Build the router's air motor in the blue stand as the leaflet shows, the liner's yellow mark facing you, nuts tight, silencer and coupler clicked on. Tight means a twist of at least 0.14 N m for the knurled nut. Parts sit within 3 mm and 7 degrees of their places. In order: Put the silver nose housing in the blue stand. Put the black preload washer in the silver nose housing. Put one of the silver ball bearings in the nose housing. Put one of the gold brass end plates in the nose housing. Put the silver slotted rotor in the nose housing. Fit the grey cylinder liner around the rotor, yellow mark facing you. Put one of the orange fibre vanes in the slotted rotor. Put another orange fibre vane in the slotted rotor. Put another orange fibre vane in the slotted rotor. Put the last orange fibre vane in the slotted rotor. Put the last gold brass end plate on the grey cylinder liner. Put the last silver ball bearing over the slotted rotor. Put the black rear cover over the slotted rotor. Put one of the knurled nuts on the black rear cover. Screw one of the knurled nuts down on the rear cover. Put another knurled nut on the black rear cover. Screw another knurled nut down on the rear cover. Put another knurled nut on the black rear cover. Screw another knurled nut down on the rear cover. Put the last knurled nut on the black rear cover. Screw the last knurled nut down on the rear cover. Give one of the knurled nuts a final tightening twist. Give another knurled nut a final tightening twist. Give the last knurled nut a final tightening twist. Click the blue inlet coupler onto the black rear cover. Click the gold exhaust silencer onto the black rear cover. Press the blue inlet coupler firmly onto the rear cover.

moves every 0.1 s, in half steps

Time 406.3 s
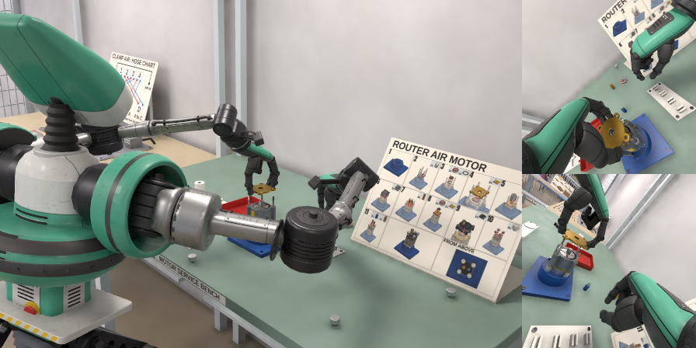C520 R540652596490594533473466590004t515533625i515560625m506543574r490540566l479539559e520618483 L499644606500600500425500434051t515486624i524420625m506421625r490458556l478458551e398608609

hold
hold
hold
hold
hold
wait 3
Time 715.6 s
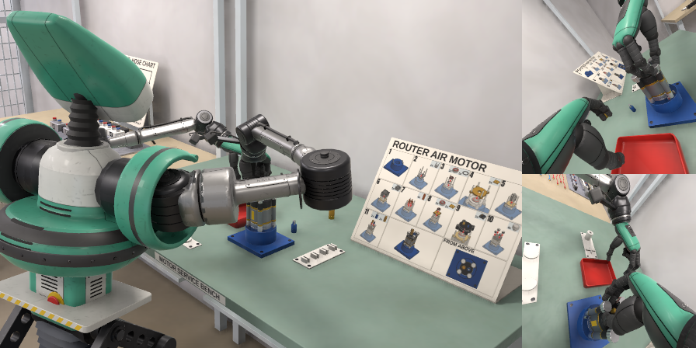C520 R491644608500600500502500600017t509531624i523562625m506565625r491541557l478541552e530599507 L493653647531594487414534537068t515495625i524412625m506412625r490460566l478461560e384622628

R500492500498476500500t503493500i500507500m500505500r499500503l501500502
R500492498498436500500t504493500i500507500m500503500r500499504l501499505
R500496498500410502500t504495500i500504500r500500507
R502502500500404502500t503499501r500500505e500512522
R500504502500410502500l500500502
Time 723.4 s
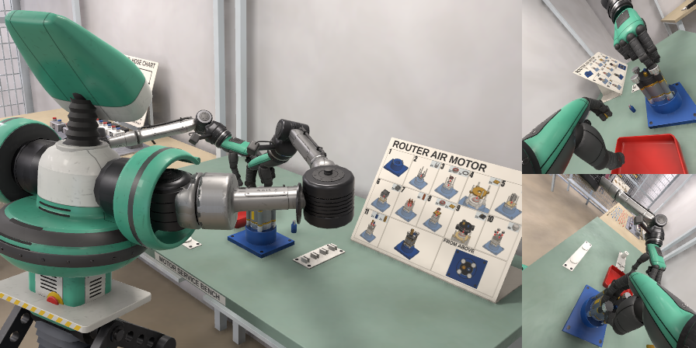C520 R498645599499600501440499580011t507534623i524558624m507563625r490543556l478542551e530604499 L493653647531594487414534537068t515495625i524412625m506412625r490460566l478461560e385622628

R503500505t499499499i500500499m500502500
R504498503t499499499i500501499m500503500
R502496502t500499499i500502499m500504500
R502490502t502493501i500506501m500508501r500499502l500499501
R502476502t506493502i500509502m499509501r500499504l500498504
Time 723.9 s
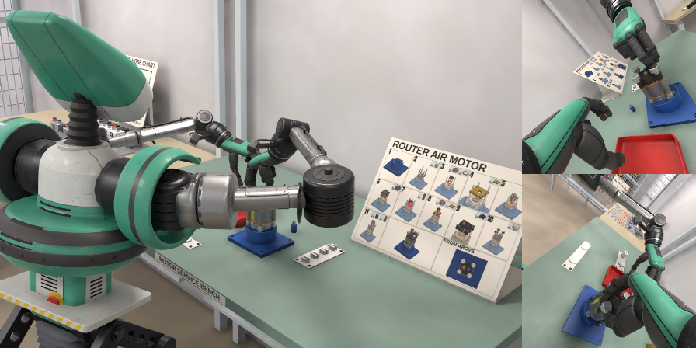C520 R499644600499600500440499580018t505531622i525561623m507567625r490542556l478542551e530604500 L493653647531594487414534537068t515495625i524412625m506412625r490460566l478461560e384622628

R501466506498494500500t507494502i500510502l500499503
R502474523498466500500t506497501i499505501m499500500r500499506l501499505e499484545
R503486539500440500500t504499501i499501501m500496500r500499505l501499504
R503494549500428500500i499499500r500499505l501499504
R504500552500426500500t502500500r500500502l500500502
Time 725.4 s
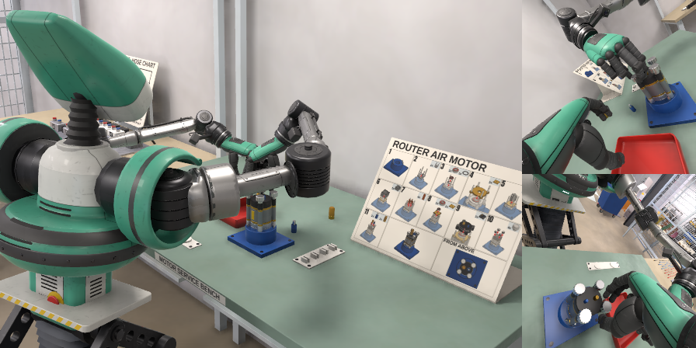C520 R500644616500600500400500509029t515525624i524569625m507569626r490540566l479539560e523604535 L493653647531594487414534537068t515495625i524412625m506412625r490460566l478461560e385622628

Rt500502500i500497500m500496500
Rt500508500i500492500m500490500
Rt500504500i500496500m500497499
Rt501510498i499495499m499495498r500500499l500500499
Rt502521493i498491497m499491495r500500497l501500497
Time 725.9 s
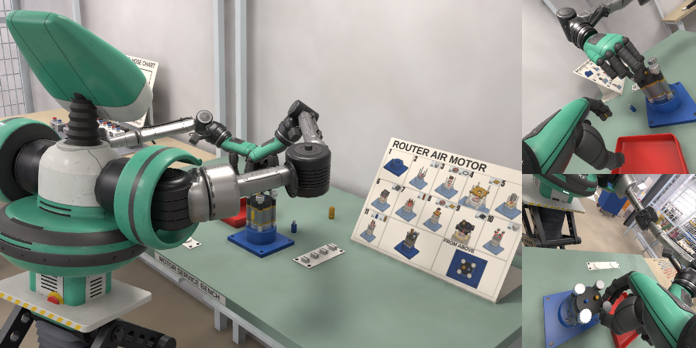C520 R500644616500600500400500509016t515531624i523562625m506563625r490540566l478539559e523604535 L493653647531594487414534537068t515495625i524412625m506412625r490460566l478461560e385622628

Rt503524491i498490496m499489495
Rt502518493i499493497m500491496r500500497
Rt502520492i499491497m500489496r500500497l501500497
hold
Rt502521492i499490497r500500497
R498500500m499488495r500500497l500500498
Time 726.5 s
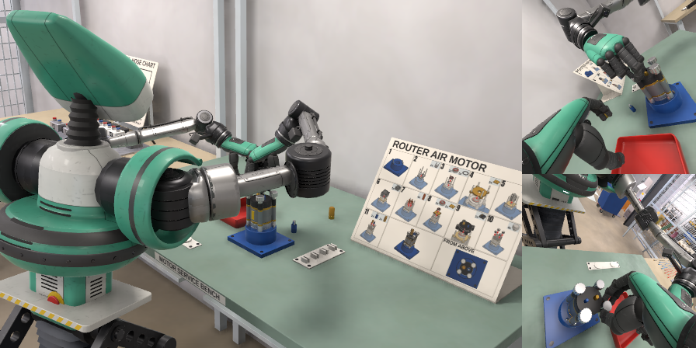C520 R500644616500600500400500509013t515533623i524561624m506562625r490540560l479539554e523605535 L494653647531594487414534537068t515495625i524412625m506412625r490460566l478461560e385622628

R498504500
R498508500500512500500t502523491r500501497l500501498
R498512500500552500500t502525490i498490497m500488495
R500512498500590498500t503528488i498488496m500486494l500501499e531494414
R500512498500608498500t505531486i497487495m500484493r499501499l500501499e528486408
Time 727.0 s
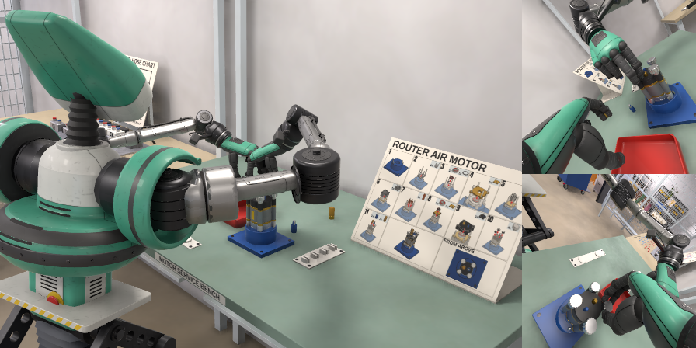C520 R500644616501600500415501553011t510534623i524558624m506562625r490541557l479540552e527604526 L493653647531594487414534537068t515495625i524412625m506412625r490460566l478461560e385622628

R500510500500602500500t508531486m499483492e519488424
R502510502502562502500t512532485m498481491r500501499l500501499e509494455
Rt516532485m498480491r500502499
hold
Rt518532485
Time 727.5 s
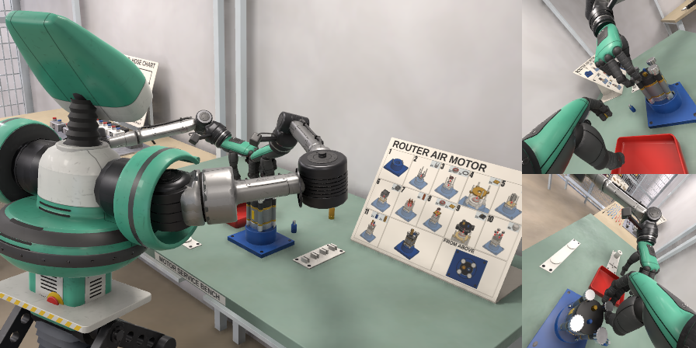C520 R500645616499600501440499580009t507535622i523557623m504562625r490543556l478541551e529602515 L493653647531594487414534537068t515495625i524412625m506412625r490460566l478461560e384622628

Rt513523491i498492497m501486494
R504506503498502500500t503507498i499497499m500496498
R504502503t499499500i499500500m499500500r500499500
Rt500499500i500501500m499501500
R502500502t500499500i500502500m500502500
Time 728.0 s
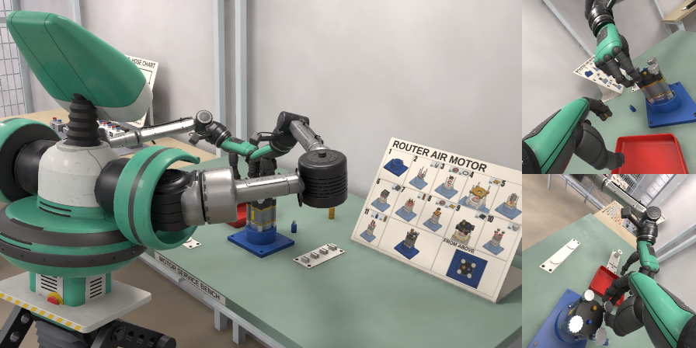C520 R500645616499600500440500580014t506532622i523559624m503563625r490542556l478541551e529602515 L493653647531594487414534537068t515495625i524412625m506412625r490460566l478461560e384622628

R502498500t501499500i500502500m500503500
R502496500t502493500i500506500m500506500r500499502l500499501
Rt506492501i500509500m501504500r500499504l500499503
R500496500t507494502i500510501m502503501r500497504l501497504
R500484500i500504501m502501500r500499506l501499505
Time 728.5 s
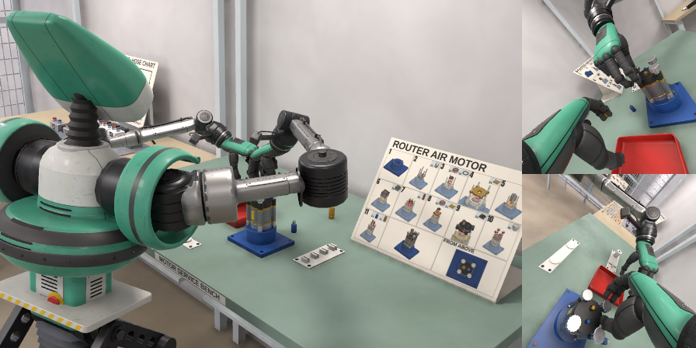C520 R500644616500600500440500580030t512524624i524570625m505569625r490540560l479539554e529602516 L493653647531594487414534537068t515495625i524412625m506412625r490460566l478461560e384622628

R500470500t503500501
R500464500t502500501l500500503
R500466500t502500500r500500502
R500480500r500500502l500500502
Rr500500502
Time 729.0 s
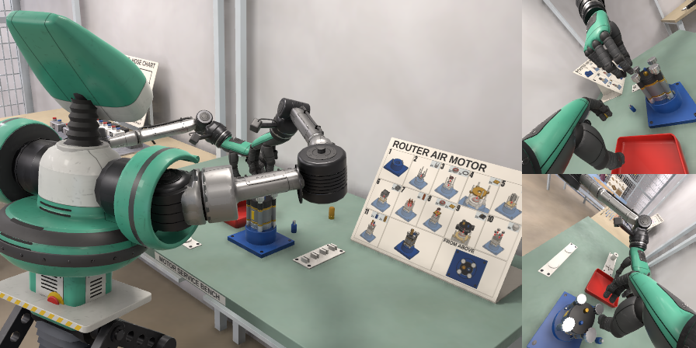C520 R500636616500600500440500580029t515524624i524569625m506569625r490540565l478539559e529600516 L493653647531594487414534537068t515495625i524412625m506412625r490460566l478461560e384622628

Rl500500502
Rm501500500
R498498498
hold
R500498500
Rt500495501i500506502m499496498
Rt499484502i497519503m498483485
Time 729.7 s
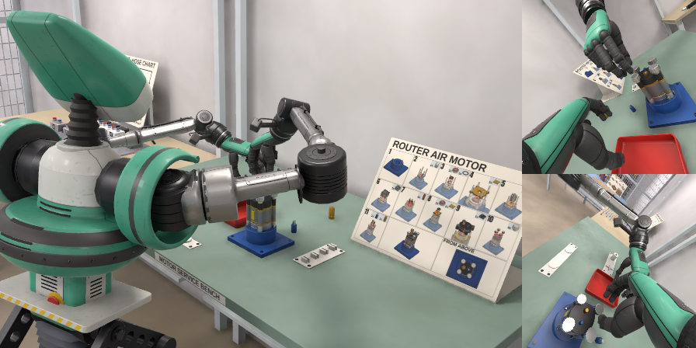C520 R500636616500600500440500580031t515524624i524571626m506568625r490540566l478539560e529599516 L493653647531594487414534537068t515495625i524412625m506412625r490460566l478461560e384622628

Rt500472500i494529500m499475467
Rt501469498i495528497m501480456
Rt501478497i494518496m501492467
Rm501499485
Rm500500495
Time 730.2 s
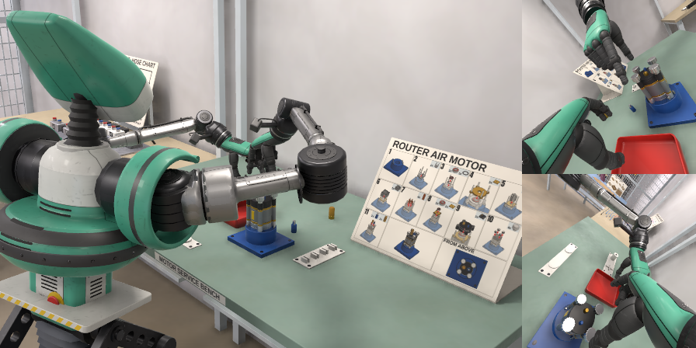C520 R500636616500600500440500580070t515489623i516605624m506543577r490540566l478539560e529600516 L493653647531594487414534537068t515495625i524412625m506412625r490460566l478461560e384622628

Rm500500497
R500500498t500503501i500497501
R507498495t500508501i500492501
R512496492t500511501i500489501
R516496491500502500500t500512500i500488500
R520498490t500511500i500487500
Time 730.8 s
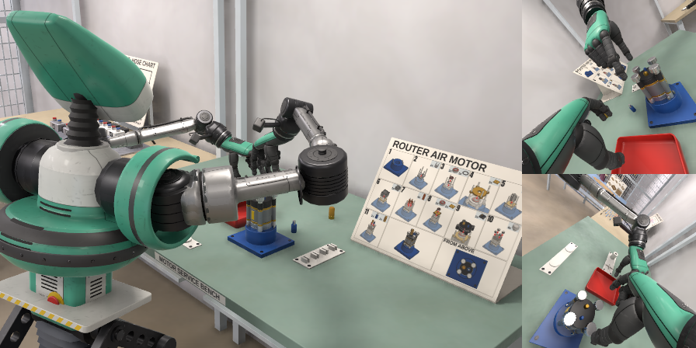C520 R502636615500600500441500581054t516499624i515594625m506543574r490540566l478539560e529600515 L493653647531594487414534537068t515495625i524412625m506412625r490460566l478461560e384622628

R524498490500502500500t500512500i500487500
R529500489500502500500t500514500i500487500
R533502488500502500500t500513500i500487500
R535504488500504500500t500511500i500488500e501496484
R538508491500504500500t500509500i500489500
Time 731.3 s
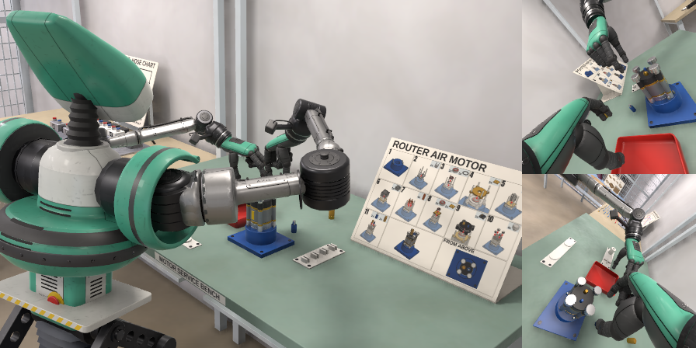C520 R511636612499600500443500582025t515518625i515573625m506543574r490540566l478539560e530600511 L493653647531594487414534537068t515495625i524412625m506412625r490460566l478461560e385622628

R540512493500504500500t500508500i500496500
R542520496500504500500t500508500i500496500
R543522498500506498500t500504500i500497500
R540524502500506498500t499500500i500499500
R538526505500506500500t500508498i501492498m500500499r500500499l501500499
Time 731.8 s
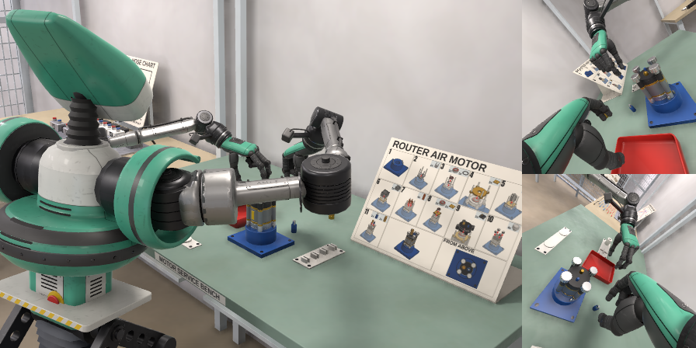C520 R522642611500600500447500585013t515527625i516567625m506543574r490540566l478539560e530602509 L493653647531594487414534537068t515495625i524412625m506412625r490460566l478461560e385622628

R533530508500506500500t500502500i500499500m500501500r500500501l501500500
R530534512t500507499i500494499m500500499r500500499l500500499
R525536517500504500500t501511497i501490497m500500497r500500497l500500498
R519536520500506500500t500498500i499502500m500500501r499500500l500500501
R510534520500506498500r500500501l500500501
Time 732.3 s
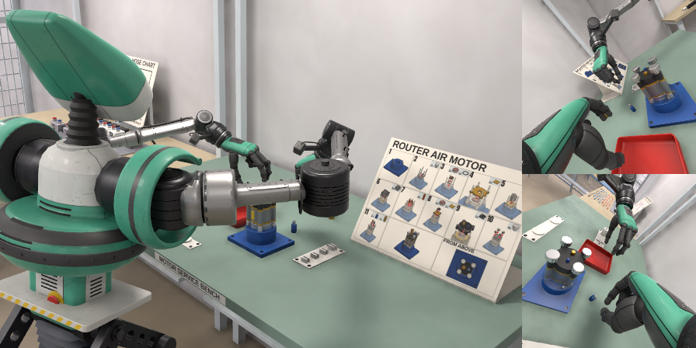C520 R530651615499600500451500587000t516537622i516558623m506543572r490540564l479539558e530606513 L493653647531594487414534537068t515495625i524412625m506412625r490460566l478461560e385622628

R502532521500504498500
R494530521500504500500r500500501
R490524522i500501501e498500522
R484520521500502500500
R482514519
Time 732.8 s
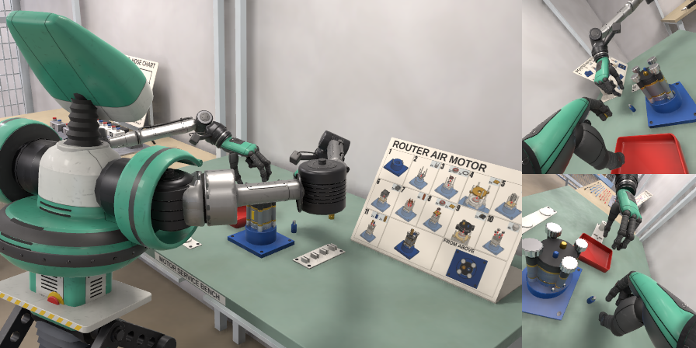C520 R528659621499600500454500589011t515529624i515566626m506544575r490540566l478539560e529607519 L493653647531594487413534537068t515495625i524412625m506412625r490460566l478461560e384622628

R480510517500502498500
R481508513
R482508511500502500500
R484508509
R491510504
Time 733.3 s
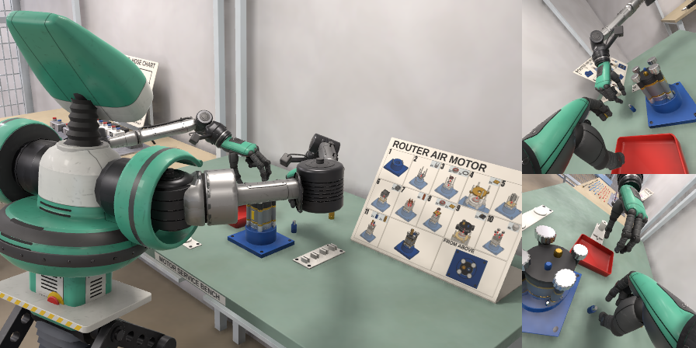C520 R524661625500600499455500589011t515529624i515566626m506544575r490540566l478539560e528608521 L493653647531594487414534537068t515495625i524412625m506412625r490460566l478461560e384622628

R498512500
R500512498
R500508500
R500504500
hold
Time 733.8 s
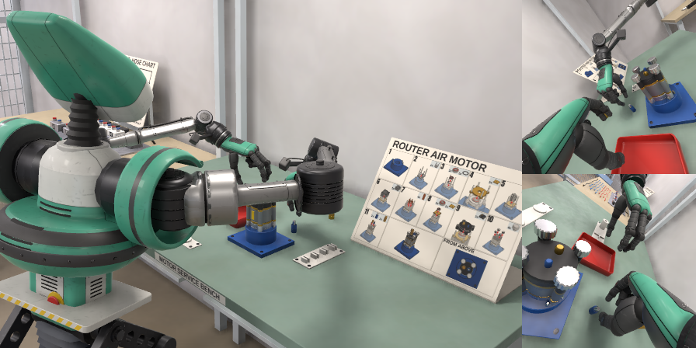C520 R523664625500600499455500589011t515529624i515566626m506544575r490540566l478539560e528609522 L493653647531594487414534537068t515495625i524412625m506412625r490460566l478461560e384622628

hold
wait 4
R498510500
R496522501
R496528501
R498528500
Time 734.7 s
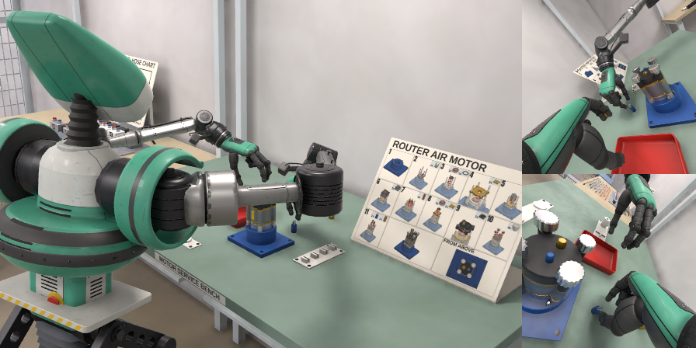C520 R523668625500600499455500589011t515529624i515566626m506544575r490540566l478539560e528611522 L493653647531594487414534537068t515495625i524412625m506412625r490460566l478461560e384622628

R498526500
R498518500
R500510500
hold
hold
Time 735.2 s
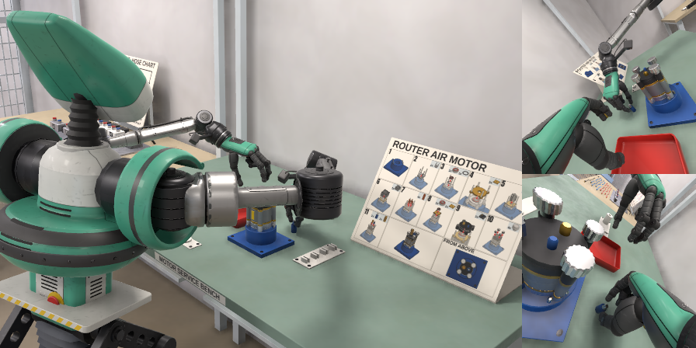C520 R523673625500600499455500589011t515529624i515566626m506544575r490540566l478539560e528612522 L493653647531594487414534537068t515495625i524412625m506412625r490460566l478461560e384622628

hold
Rt500504501i500494500
hold
Rt500505500i501494500
Rt500506500i501493500
Rt500506500i501494500
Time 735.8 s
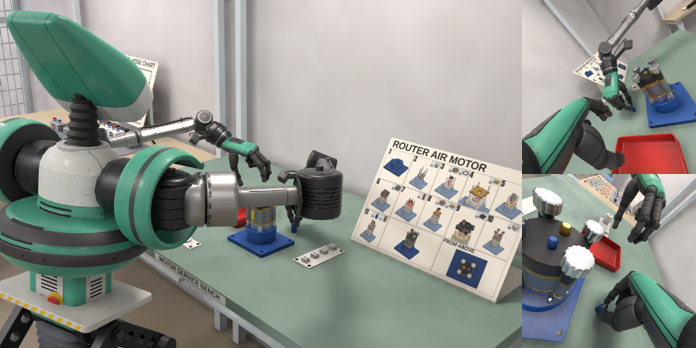C520 R523673625500600499455500589001t515535625i516558626m506544574r490540566l478539560e528612522 L493653647531594487414534537068t515495625i524412625m506412625r490460566l478461560e384622628

Rt500505500i501493500
R498500498t500503499i500496499
Rt500507497i501492497m500500498r500500498l501500498
Rt501509496i502490495m500500497r500500497
Rt501512496i501493497m500500497l501500497
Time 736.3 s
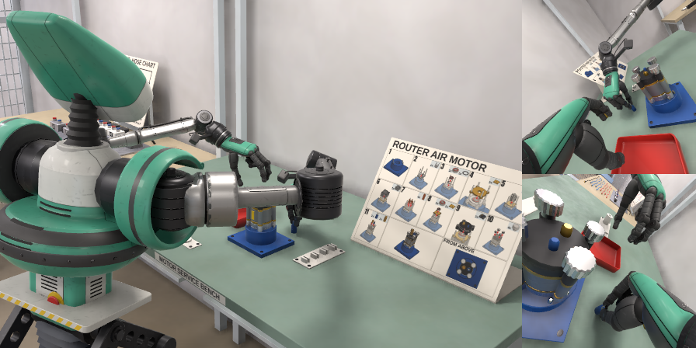C520 R523673625500600500455500589000t515535624i517554626m506544572r490540564l479539558e528612522 L493653647531594487414534537068t515495625i524412625m506412625r490460566l478461560e384622628

R500492500i501494497m500500497r500500497
R500480500t501509498i501492497m500500497r500500497l501500497e500486498
R500468500m500500497
R500464500m500500497r500500497l500500498
R500470500t501508497m500500497l500500498
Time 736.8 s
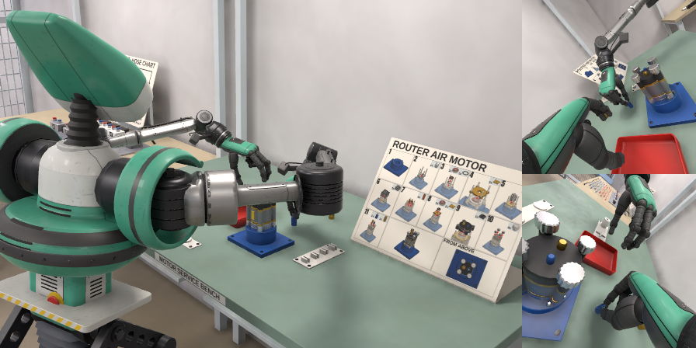C520 R523666625500600500455500589000t515536624i516556626m506544568r490540560l479539554e528610522 L493653647531594487414534537068t515495625i524412625m506412625r490460566l478461560e385622628

hold
Rm500500497r500501498l500501498
hold
hold
R498474500500508500500m500501498r500501499l500501499
R496448497500518500500
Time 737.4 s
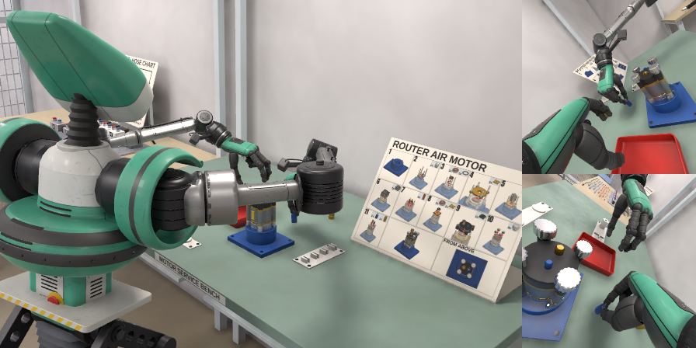C520 R523663625500600499457500590000t515536624i516556626m506544564r490541558l478540552e528608521 L494653647531594487414534537068t515495625i524412625m506412625r490460566l478461560e384622628

R492428490500538498500
R483418484500556498500r500501499l500501499e504450456
R476416477502566500500e502446460
R469424472500572500500
R465434469498574500500r499501499
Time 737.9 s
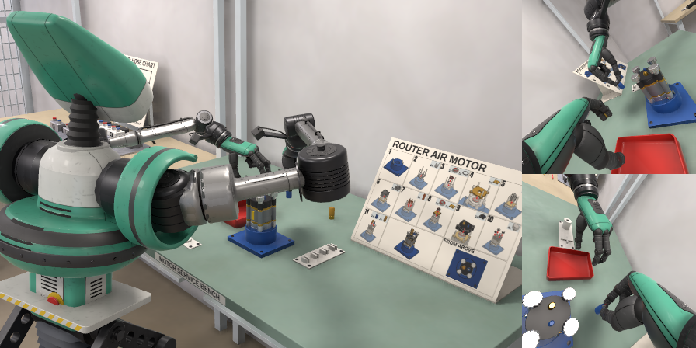C520 R517643620500600500507500600000t515536624i516556626m506545563r490542556l478542551e529597512 L493653647531594487414534537068t515495625i524412625m506412625r490460566l478461560e384623628

R461438468500574500500
R455442461500572500500
R450450454498570498500e488456512
R450478454498560498500e489464516
R457506461498546500500e493480517
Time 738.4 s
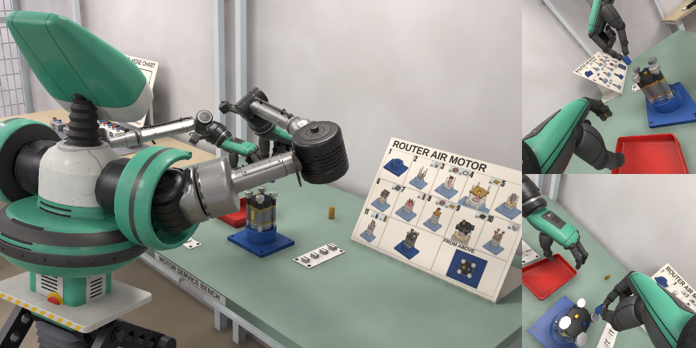C520 R505630609500600501566499575000t515537624i516556626m506545563r490542556l478542551e527587512 L493653647531594487414534537068t515495625i524412625m506412625r490460566l478461560e385622628

R474526477498526502500e495494517
R491532492498512502500
R498522500
hold
R498500500498500500500
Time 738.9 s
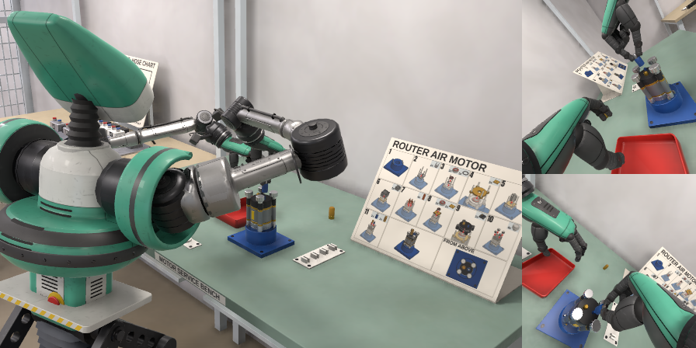C520 R502635606500600501575500566000t515537624i516556626m506545563r490542556l478542551e526587514 L494653647531594487414534537068t515495625i524412625m506412625r490460566l478461560e384622628

hold
hold
hold
hold
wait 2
R498504498
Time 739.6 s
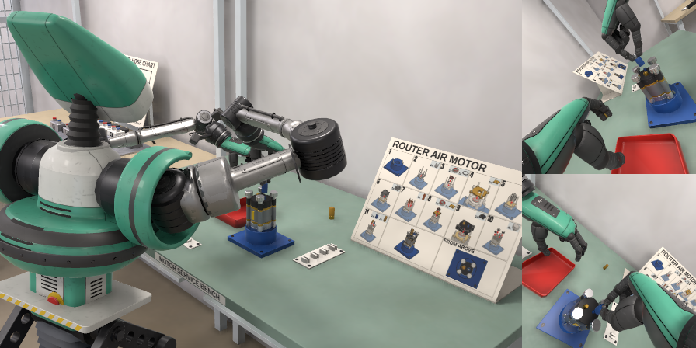C520 R502635606500600500575500566000t515537624i516556626m506545563r490542556l478542551e526587514 L493653647531594487414534537068t515495625i524412625m506412625r490460566l478461560e384622628

R498508498502500500500
R500510498
R500510500t502508498i501490496r500501500
R498508500
R498506500
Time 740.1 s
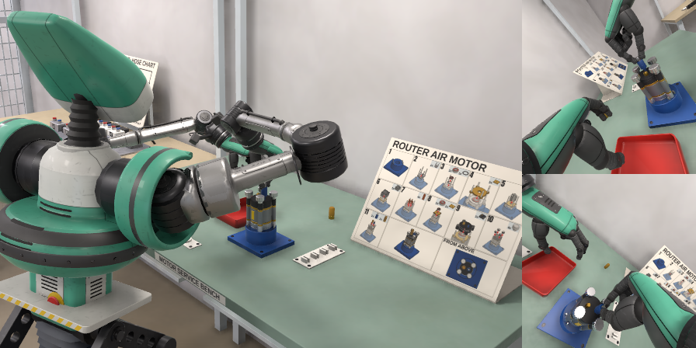C520 R502638606500600501575500566000t516536624i516555625m506545563r490543556l478542551e527588514 L493653647531594487414534537068t515495625i524412625m506412625r490460566l478461560e384622628

R498506500
R500506498
R500504498
hold
hold
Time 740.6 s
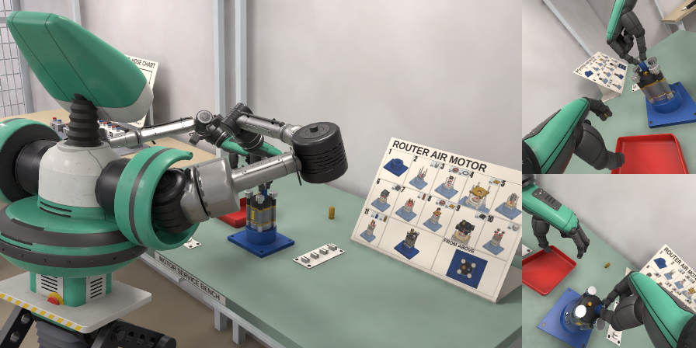C520 R502639606500600501575500566000t516536624i516555625m506545563r490543556l478542551e527588514 L493653647531594487414534537068t515495625i524412625m506412625r490460566l478461560e384622628

hold
R500504500
R500510500
R500512500
R498510500
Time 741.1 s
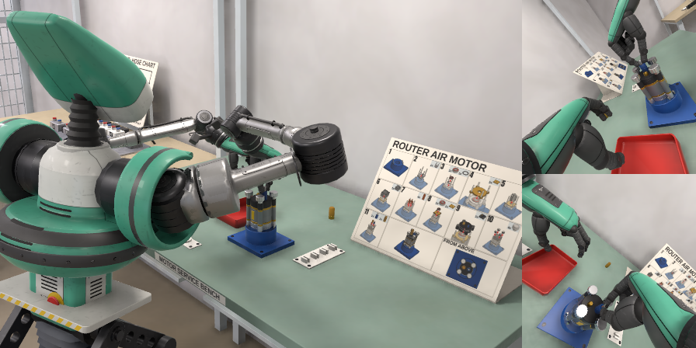C520 R502641606500600501575499566000t516536624i516554625m506545563r490543556l478542551e527589514 L493653647531594487414534537068t515495625i524412625m506412625r490460566l478461560e384622628

R498510500i501492497
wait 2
R500506500
R500502500
R500498500
R500496500
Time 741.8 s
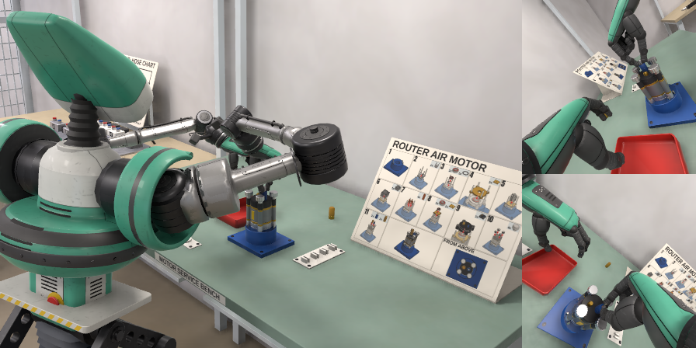C520 R502640606500600501575500566000t516536624i516555625m506545563r490543556l478542551e527589514 L493653647531594487414534537068t515495625i524412625m506412625r490460566l478461560e384623628

R500496500
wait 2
R500498500t500504499i500496499
Rt499500500i500500501
R500500500t500499500i500501500
Rt500498500i500501500
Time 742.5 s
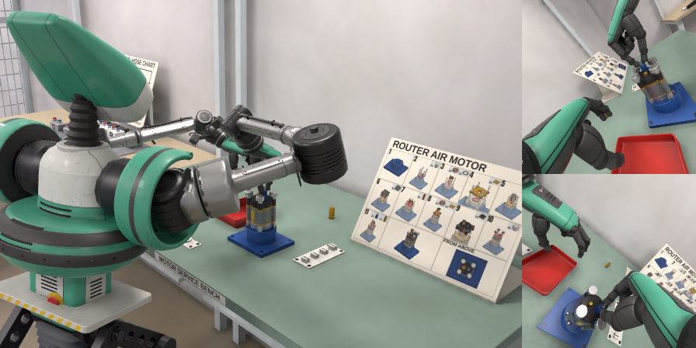C520 R502640606500600501575500566001t515534625i516556626m506545563r490543556l478542551e527589514 L493653647531594487414534537068t515495625i524412625m506412625r490460566l478461560e384622628

Ri500502499
Rt500498500i499503500
Rt500493500i499510500m500498503r500498503l500499503
Ri499509500m500498505r500497504
Rt500496500m500499507r500498507l501498506
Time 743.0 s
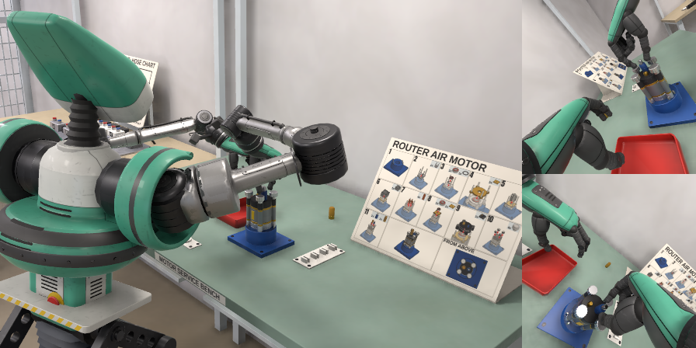C520 R502640606500600501575500566011t515527625i515565625m506543567r490541559l478541553e527589514 L493653647531594487414534537068t515495625i524412625m506412625r490460566l478461560e384622628

Rl501499503
Rm500500503r500499503l500500503
Rm500500502r500500502l500500502
Rm500500502r500500502
Rm500500502r500500502
Rm500500502r500500502l501500501
Rm500500502
Rm500501502
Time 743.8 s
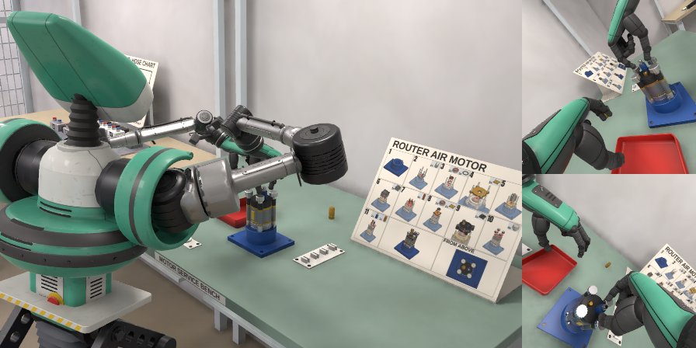C520 R502640606500600501575500566012t515527625i515566625m507543573r490540566l479540559e527589514 L493653647531594487414534537068t515495625i524412625m506412625r490460566l478461560e384622628

R500486500l500499501
R500470500
R500460500
R498462500e494480497
R498476500e497484495
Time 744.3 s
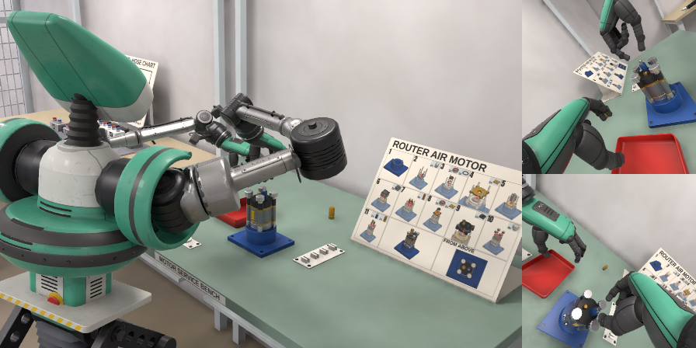C520 R502632606500600501575500566013t515527625i515566625m507544574r490540566l478539560e526586514 L493653647531594487414534537068t515495625i524412625m506412625r490460566l478461560e384622628

Re500498498
hold
R502500500
hold
hold
hold
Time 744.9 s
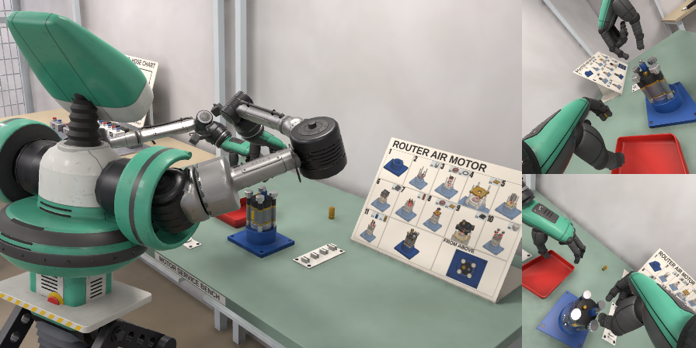C520 R502632606500600501575500566013t515527625i515566625m507544574r490540566l478539560e526586514 L493653647531594487414534537068t515495625i524412625m506412625r490460566l478461560e384622628

Rt500496500i500506501m499500504
Rt499484502i501517502m499504521
Rt500471501i504529501m498525543
Rt500467498i507531498m499549545
Rt501475496m499557528
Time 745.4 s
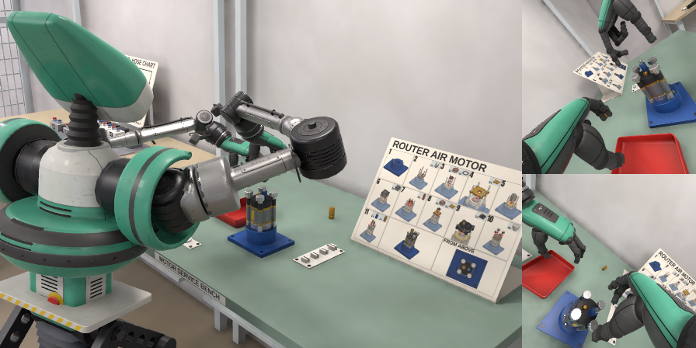C520 R502632606500600501575500566076t515496625i520599626m504577623r490540566l478539560e526586514 L493653647531594487414534537068t515495625i524412625m506412625r490460566l478461560e384622628

Rt500487497i505511497m502539509
Rm502519500
hold
hold
R504488503t500502501i500493502m500498500
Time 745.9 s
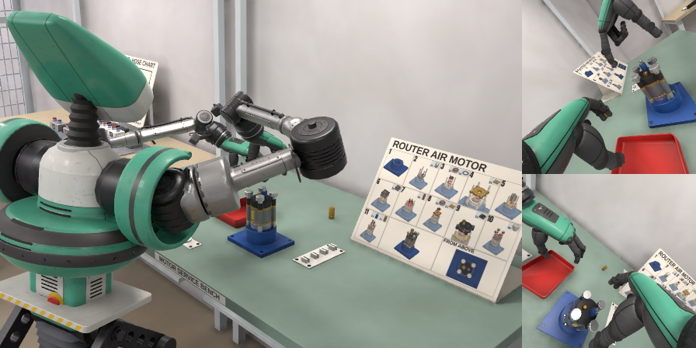C520 R502632606500600501575500566096t515488623i524605624m506606625r490540566l478539560e526586514 L493653647531594487414534537068t515495625i524412625m506412625r490460566l478461560e384622628

R509480506t500508502i500487502m500492500
R519482516t500511501i500485501m500489500
R530490526t500513501i500489500m500489500
R539500532i500491499m500488500
R544510537i500489500m500488500
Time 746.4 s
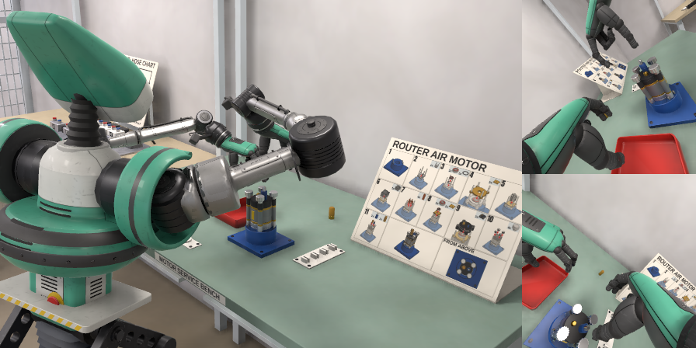C520 R509629612499600500575500566069t515503626i523586625m506590626r490540566l478539560e526586516 L493653647531594487414534537068t515495625i524412625m506412625r490460566l478461560e384622628

R549518542t500503498i500489500m500488500e498506520
R552524545t500507499i500488500m500488500e498506520
R552526545t500510500i500493500m500488500e497510526
R553530543t500511500i500495500m500495500e497512526
R553532543t500511500i500497500m500494500
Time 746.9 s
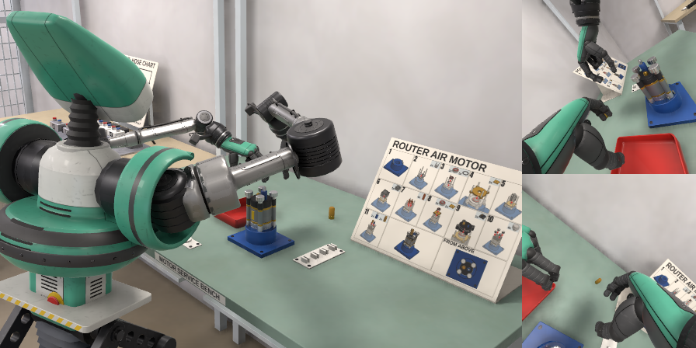C520 R524637624499600500575500566044t515514625i523572626m506574626r490540566l478539560e525588523 L493653647531594487414534537068t515495625i524412625m506412625r490460566l478461560e384622628

R553532543t500511500
R551536542t501507499i500494499m500493498r500500499l501500499
R549536542500500498500t500501500i500499500m500499500r501500500l501500500
R549536542t500502500i500499500m500499500r501500500
R549538542t501513498i499495499m500495499r500500498l500501499e486516540
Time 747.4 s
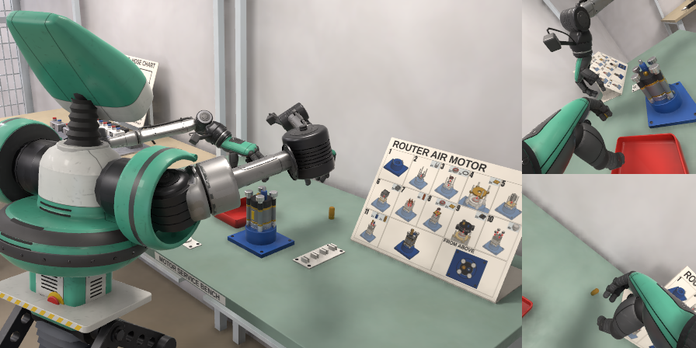C520 R538646636500600500575501566031t515523624i523569625m506569625r491540566l479539559e523594532 L493653647531594487414534537068t515495625i524412625m506412625r490460566l478461560e384622628

R547540540t500501500i500501500m500501500r499500500l500501500
R544538537
R539536532500500500500t499494501l500500501
R533532529
R528532526
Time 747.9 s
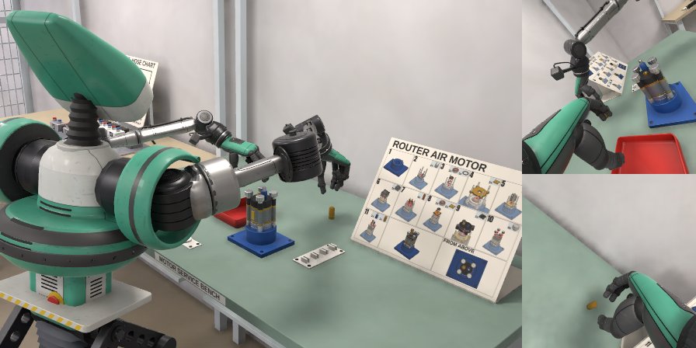C520 R549657645499600499575501566031t515524624i523570625m506570625r490540566l479539560e518600543 L493653647531594487414534537068t515495625i524412625m506412625r490460566l478461560e384622628

R522532521
R516528513
R509526508
R504522503
R500516500
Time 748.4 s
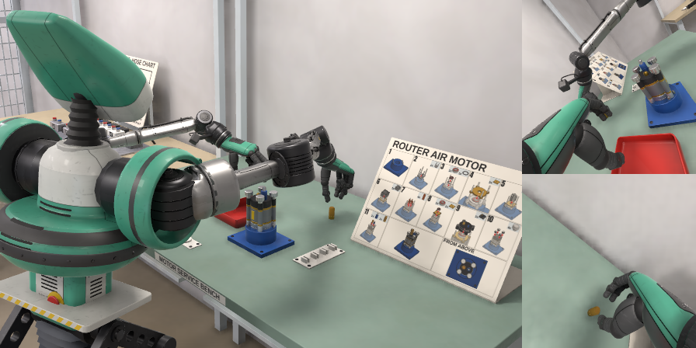C520 R552664648499600500575501566032t515523624i523570625m506570625r490540566l479539560e515605548 L493653647531594487414534537068t515495625i524412625m506412625r490460566l478461560e385622628

R500508500
R500502500
hold
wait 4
R496510499
R494522497
